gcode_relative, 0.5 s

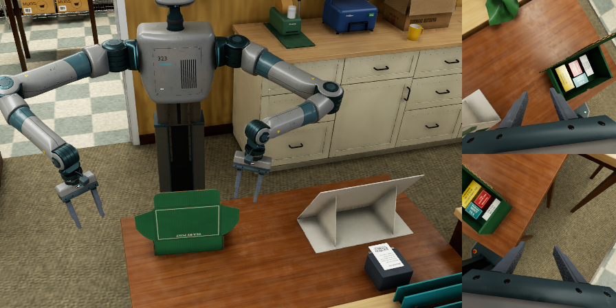R 572 -344 167, 10 17 -98, 49 -87 -10, 76. L 569 212 216, 10 -14 -99, -29 -95 10, 58. Base. Camera 1879 -45 1339, -81 12 -58, 14 99 2

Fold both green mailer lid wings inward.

T1 G91 G1 X25.1 Y80.7 Z26.6 A5.6 B-10.7 C33.7 S59.3
T2 G91 G1 X23.1 Y-6.7 Z-1.4 A-3.9 B-10.0 C-33.1 S54.4
